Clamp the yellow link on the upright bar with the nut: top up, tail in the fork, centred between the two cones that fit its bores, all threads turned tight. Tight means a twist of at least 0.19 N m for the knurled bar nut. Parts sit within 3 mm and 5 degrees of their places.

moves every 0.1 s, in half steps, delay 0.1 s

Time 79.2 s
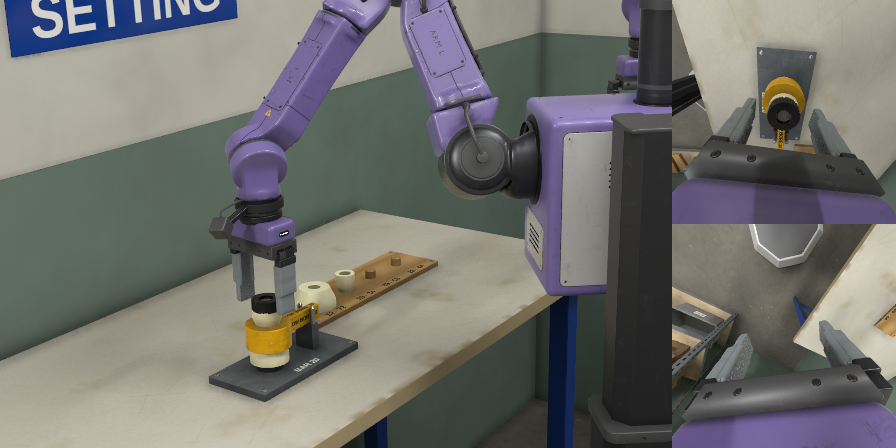C518 R623610692500600500400500498094e702549663 L467649622500600500428500570075e521534644

L529402499e594482514
L543402499e606486515
L550416498e601496524
L549438500e583504527
L539458499e561508527
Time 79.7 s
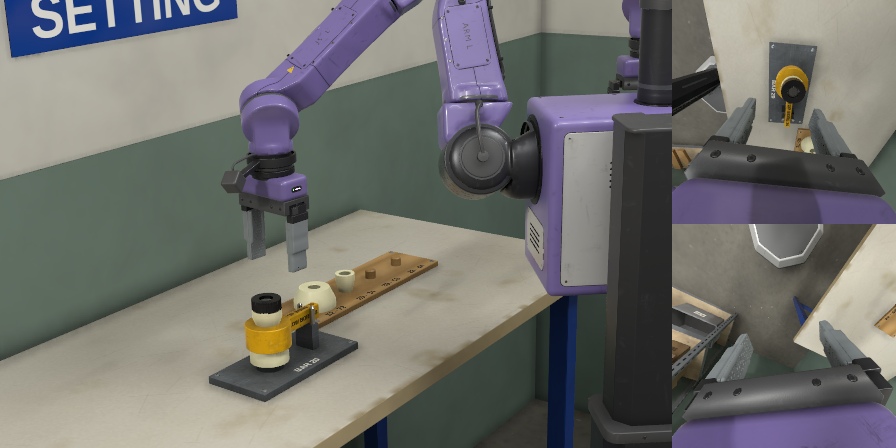C518 R623610692500600500400500498094e701549663 L473633621499600500428500570075e537531646

L524476500e537508520
hold
hold
hold
hold
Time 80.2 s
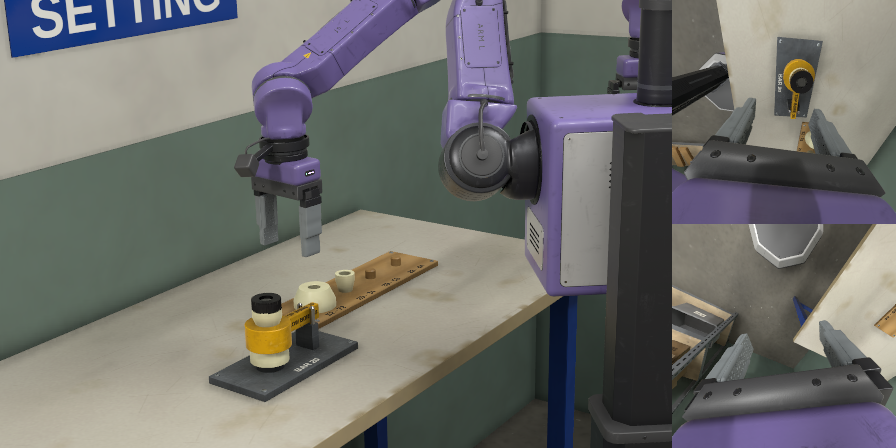C518 R623610692500600500400500498094e701549663 L477629621500600500428500570075e545533649

hold
hold
hold
hold
hold
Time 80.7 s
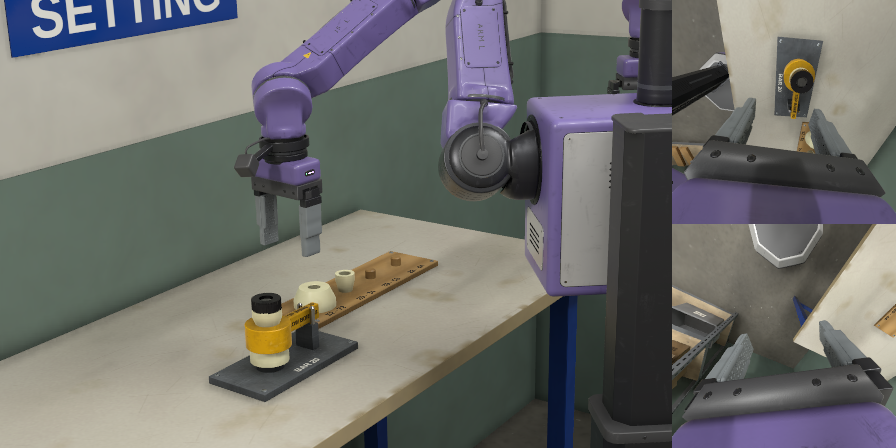C518 R623610692500600500400500498094e702549663 L477629621500600500428500570075e545533650

hold
hold
hold
hold
hold
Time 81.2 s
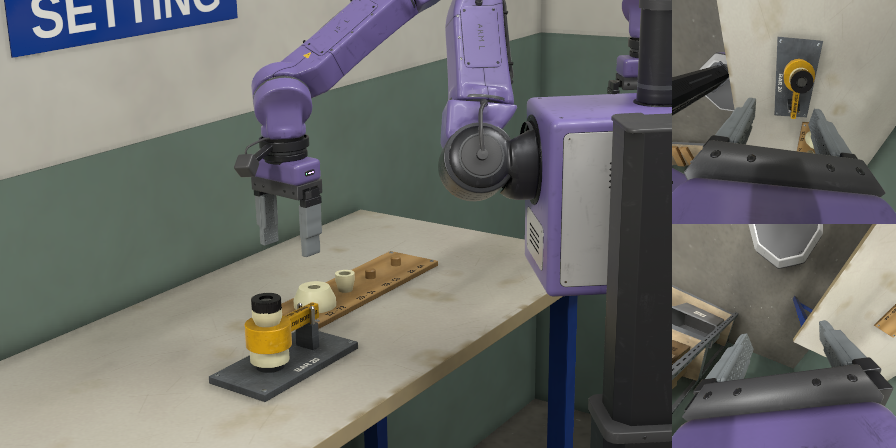C518 R623610692500600500400500498094e702549663 L477629621500600500428500570075e545533650

done
